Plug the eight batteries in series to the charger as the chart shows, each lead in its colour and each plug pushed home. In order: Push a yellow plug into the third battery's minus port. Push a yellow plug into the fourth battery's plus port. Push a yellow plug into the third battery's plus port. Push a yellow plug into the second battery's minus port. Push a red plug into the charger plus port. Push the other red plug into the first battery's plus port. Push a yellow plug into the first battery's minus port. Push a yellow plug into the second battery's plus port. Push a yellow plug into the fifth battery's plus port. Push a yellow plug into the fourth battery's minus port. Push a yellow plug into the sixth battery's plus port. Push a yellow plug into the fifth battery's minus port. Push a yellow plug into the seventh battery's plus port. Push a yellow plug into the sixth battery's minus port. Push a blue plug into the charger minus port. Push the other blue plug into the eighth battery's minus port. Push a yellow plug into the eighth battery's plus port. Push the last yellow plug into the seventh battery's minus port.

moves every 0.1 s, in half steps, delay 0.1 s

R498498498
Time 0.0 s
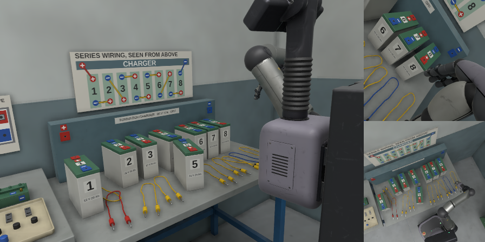C512 R594538542500600500431500572081t513490603i518589604m503590605r489590602e564495472

R498492498
R498478498e500482500
R498460498e500464500
R498444498e502448500
R498436498e502442500
R500438498e502442500
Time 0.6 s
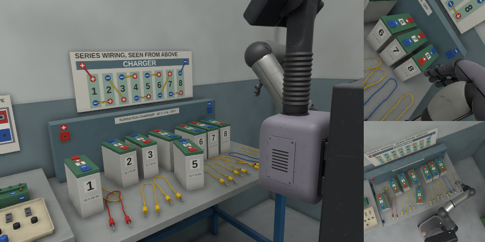C512 R594533542500600500431500572081t513490603i518589604m503590605r489590602e564490472

R500450498e500444502
Re500462502
R498486500
hold
hold
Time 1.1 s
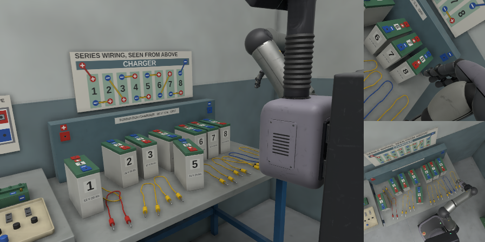C512 R595525542500600500431500572081t513490603i518589604m503590605r489590602e564481472

R498496498
hold
hold
B500501501
B503505508
B509512521
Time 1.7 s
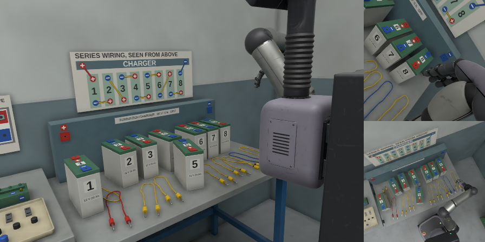C512 R594525542500600500431500572081t513490603i518589604m503590605r489590602e563481472

B515522536
B519531549
B523537559
B525541567
B526544571
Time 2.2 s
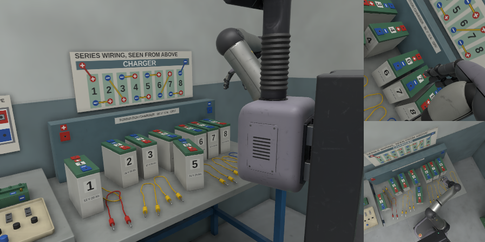C512 R553524538500600500419500559081t513490603i518589604m503590605r489590602e539481465

B526544571
B525542568
B523538561
B520532551
B515524539
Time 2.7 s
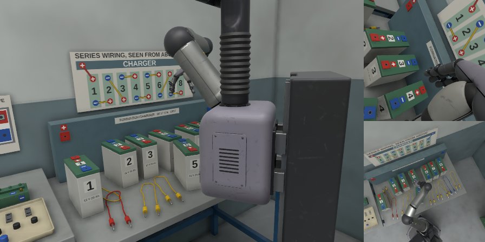C512 R495524519500600500407500537081t513490603i518589604m503590605r489590602e499481445

B510515526
hold
hold
hold
hold
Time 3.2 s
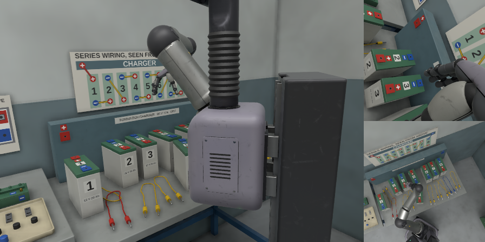C512 R482524513500600500405500531081t513490603i518589604m503590605r489590602e488481437

hold
hold
hold
hold
Rm500499500
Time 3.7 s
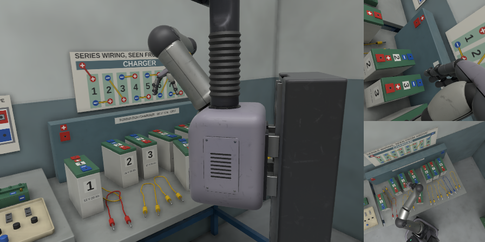C512 R482525513500600500405500531081t513490603i518589604m503590605r489590602e488481437

Ri498500500m500487500r500493501
Ri497500500m500460488r500468497
Ri496500500m501453471r501447476
Ri497500500m502463460r502454458
Ri498500500m502483468r502475461
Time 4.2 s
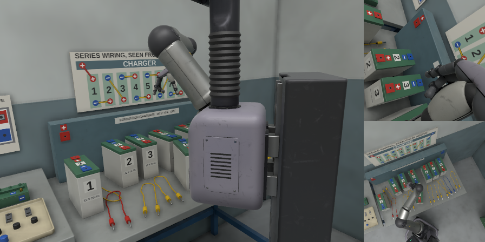C512 R482524513500600500405500531065t513490603i514589604m504546587r491547591e488481437

Rr501494477
hold
Rr500500495
R498500498
R498506500498500500500
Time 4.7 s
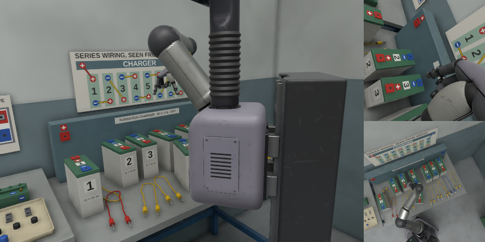C512 R482524513500600500405500531061t513489603i513589604m505536563r492533558e488481437

R494518501494500501500r500500499
R491536502490500500500
R485554503484500500500e500506527
R482574500477500501500e500506535
R476592497473500502500e502510544
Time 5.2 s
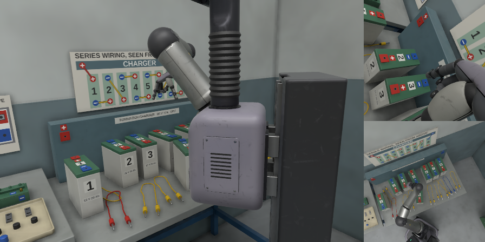C512 R481531513500600493405502531061t513489603i513589604m505536563r492534556e487482440

R473608492467500501500e501514551
R469622485463502502500e501520560
R463634475456502502500e503524568
R459644462452502503500e505530575
R457650447449502507500e509536580
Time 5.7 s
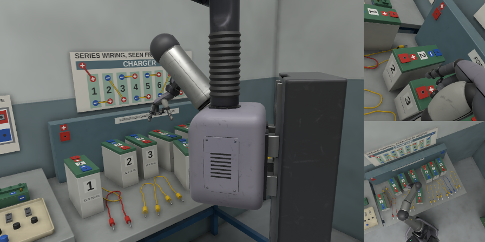C512 R474554510499595468405509530061t513489603i513589604m505536563r492533556e487485450

R452650430445504508500e512540583
R448646412442506509500e515546586
R442634395438508511500e521552587
R435620381437508514500e528558586
R429598371435510516500e534562586
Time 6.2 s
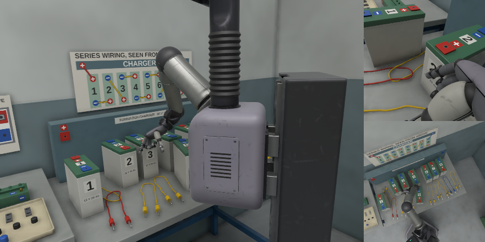C512 R464583494493575434405516528061t513489603i513589604m505536563r492533556e490493467

R422574363434512518500e539568583
R418548364436512520500e545570580
R415526368444514522500e551574575
R415512378453514524500e552578569
R420506390468516523500e555584564
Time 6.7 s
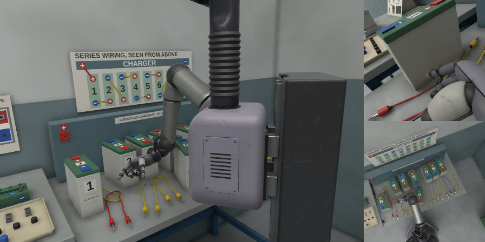C512 R448595466479538410405516528061t513489603i513589604m505536563r492533556e497507483

R428508404485516521500e557586556
R439512418504514517500e559584548
R452518432520512511500e562586541
R460516440533506508500e564582533
R468516450541498501500i503505499e566578525
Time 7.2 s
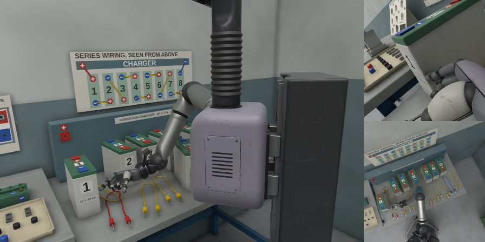C512 R435598450465530411407505538058t513489603i510584605m505536563r492533556e509524495

R483510467546492498500i503507498e571566520
R496502489548488497500i504509497
R514494511550484497500i502510497
R525488526550480497500i501510497
R537484537550476497500i500510496
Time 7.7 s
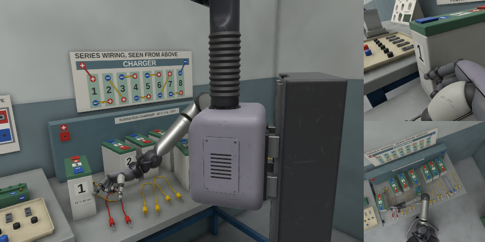C512 R434600446471556423405495532059t513489603i515585605m505536563r492533556e521534498

R545482545550474495500i499509496e595530499
R554480549550470495500i499503499
R568478552549464493500i498497501
R578466553546458494500i499495502
R575468548543460493500e582520484
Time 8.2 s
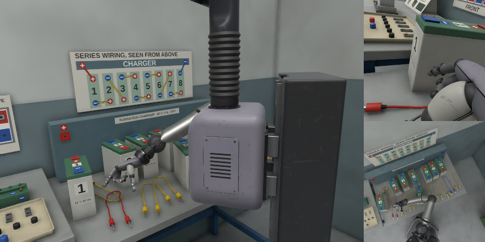C512 R444598457485580442401490512063t513489603i513593602m505536563r492533556e538538498

R568472544538462494500
R564472541536464494500
R561474538532466493500
R558476534528468494500e540500488
R550478526524472495500
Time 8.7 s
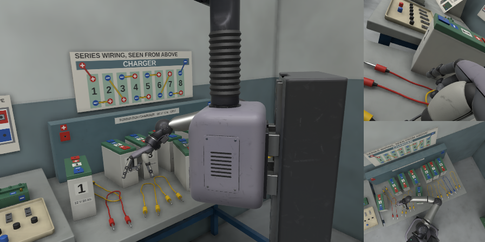C512 R458592467500593463401494485061t513489603i513590603m505536563r492533556e552542495

R543480520520476494500
R533482516515480495500
R524486512511486496500
R515492507
R508496502502496498500e502478502
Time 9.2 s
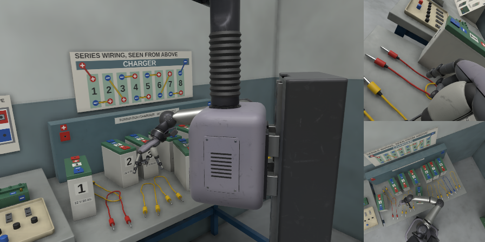C512 R466589471507596475405499470061t513489603i513590603m505536563r492533556e557541493

R502498500
hold
hold
hold
hold
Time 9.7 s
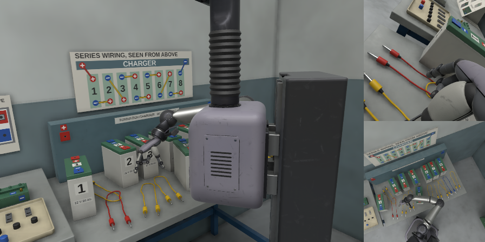C512 R466589471508597475405500469061t513489603i513590603m505536563r492533556e558539493

R504480493490502498500t500505501i500488502
R507456487479504493500t500512501i500482502
R515426481463506490500i500484501
R518404473452508487500t500513500i500488500
R523390470446510486500t500512500i500495500
R524388468442510485500t500502500i500499500
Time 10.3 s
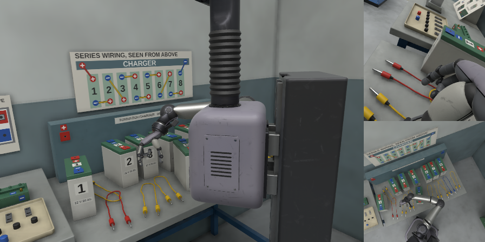C512 R468579469511591460404499472040t513502604i513571605m505536563r492533556e559539492

R523400472448508486500t500512500i500487499m500500498r500500499
R517420477458506488500t500502500i500498500m500500499
R510448484473504492500t500503500
Rt500500499m500500501
Rt500501500
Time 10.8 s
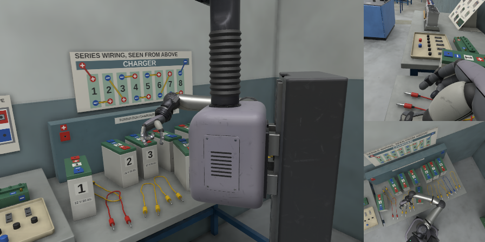C512 R473560463515572432402500478027t513511605i513565605m505536562r492534555e561540491

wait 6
R499498496
hold
hold
R498500498
hold
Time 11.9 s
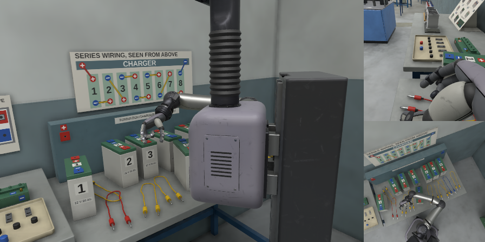C512 R473559462516570430402500478027t513512605i513567605m505536563r492533555e561540491

hold
B501501499
B503505498
B504507497
hold
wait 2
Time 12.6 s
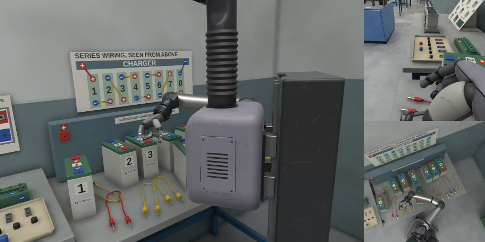C512 R471559460515570430402500479027t513512605i513567605m505536563r492533555e560540490

hold
hold
hold
R498498500498504500500
R500498502496508499500
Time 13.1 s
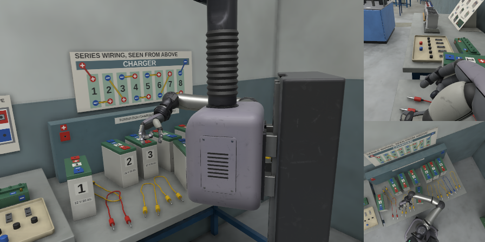C512 R471559461515570430402500479027t513512605i513567605m505536563r492533555e560540490

hold
hold
R498500498500502500500
hold
hold
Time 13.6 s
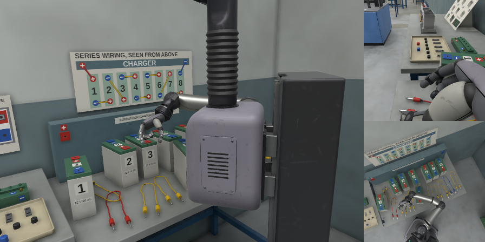C512 R471559461513569429402500483027t513512605i513567605m505536563r492533555e561540489

hold
B502504500
B509514500
B518527500
B524536499
B526539499
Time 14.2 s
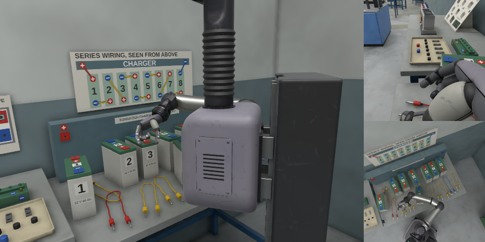C512 R467559457512569428401500483027t513512605i513567605m505536563r492533555e556540485

B522534500
B515523500
B506509500
hold
hold
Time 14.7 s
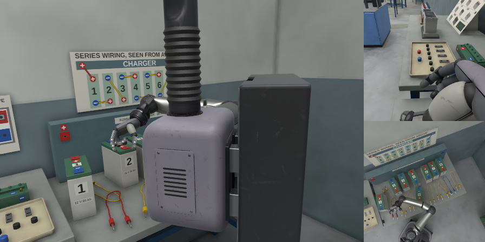C512 R451559445513569429401501483027t513512605i513567605m505536563r492533555e542540474

hold
hold
hold
hold
R500498498
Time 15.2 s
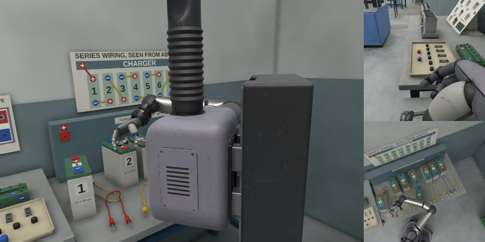C512 R452559446513569429401500483027t513512605i513567605m505536563r492533555e542540474

R502490492
R507478487
R514454476
R522436468
R522436468
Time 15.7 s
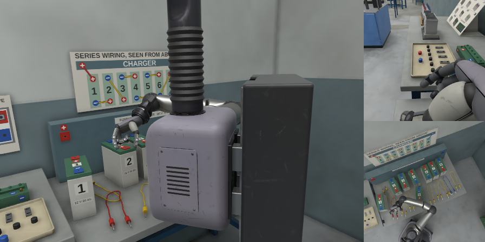C512 R453556445513569429401500483027t513512605i513567605m505536563r492533555e543540474

R518448473
R510468482
hold
hold
hold
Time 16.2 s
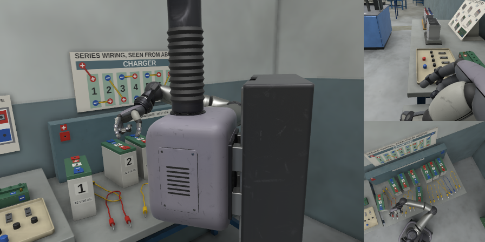C512 R457547440512569429401500483027t513512605i513567605m505536563r492533555e544541473

R498498498
hold
R500498500
R505498515
R516500547502498500500
R533500579504494501500
R545500592
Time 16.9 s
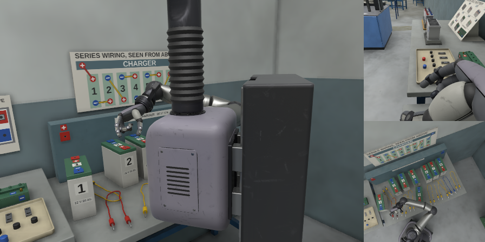C512 R458547443513569429402500483027t513512605i513567605m505536563r492533555e545541473

R540498577502494500500e512500492
R525498545e505496497
Re500494500
hold
hold
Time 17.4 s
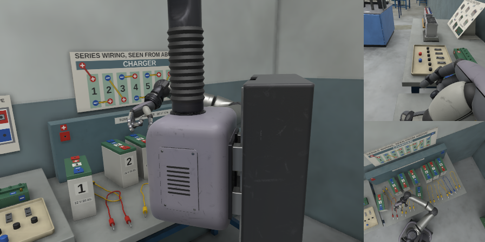C512 R464547456515570430402500480027t513512605i513567605m505536563r492533555e547541471

hold
R500522498506500501500
R501548496512500503500
R501584496518500504500
R501610494523500505500
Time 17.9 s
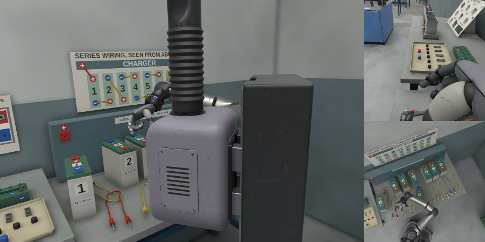C512 R464551456514572433402500479027t513512605i513567605m505536563r492533555e548541471

R499630494528500504500
R499640494532500505500
R501644494534500506500
R502646492533500508500
R502646492531500507500
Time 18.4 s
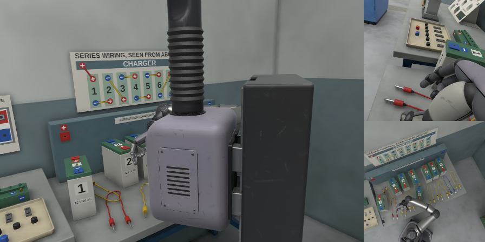C512 R464578456511585448402500479027t513512605i513567605m505536563r492533555e553543467

R501644494529500507500
R501636494523500505500
R501622496516500504500
R500596498
R500568498
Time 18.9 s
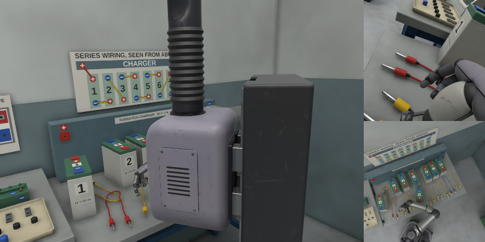C512 R464606456508592462402500479027t513512605i513567605m505536563r492533555e552542467

R500540498
hold
hold
R500502500
hold
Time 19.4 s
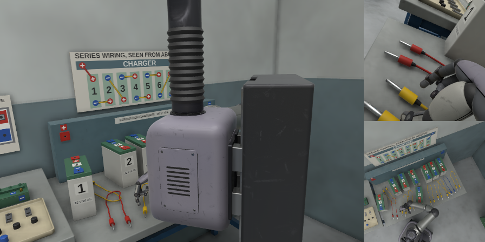C512 R465613455508593463402500479027t513512605i513567605m505536563r492533555e550543469

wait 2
R495500495
R492504492500502500500
R490506490
R490506490500504498500
R490506491
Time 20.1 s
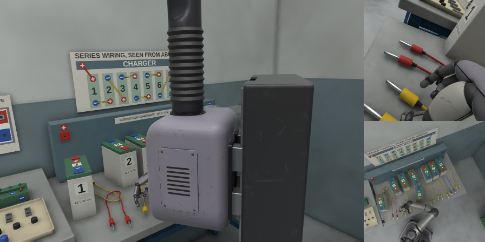C512 R464614455507592463402500480027t513512605i513567605m505536563r492533555e549543469

R488506489500504500500
R490508491
R493512494
R498514498
R498514498
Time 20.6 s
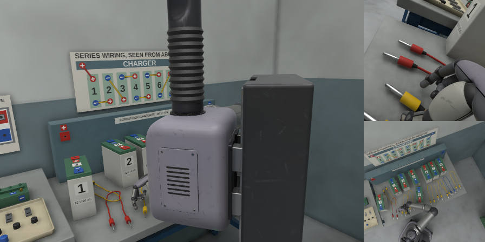C512 R462616453507592462402500482027t513512605i513567605m505536563r492533555e547542471

R498514500
R498514500
R500514500
R500514498
R500498498t499500500
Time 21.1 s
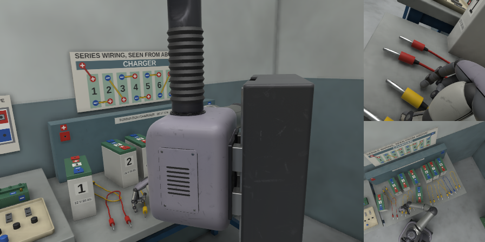C512 R462618454507592462402500482027t514512605i513567605m505536563r492533555e546542472

Ri499500500
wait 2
Rt498499500
hold
Rt499505500i500495500
R498498498t500505500
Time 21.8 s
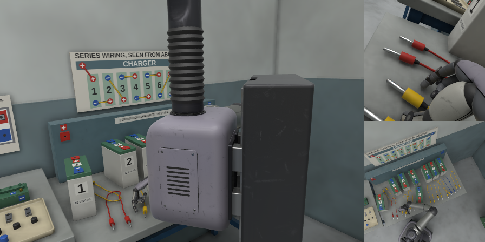C512 R462618453507592462402500482027t512512605i512567605m505536563r492533555e546542472

Ri500495500
Rt500505500i500494500
R498500498t500504500
Rt500504500i500494500
Rt500504500i500494500
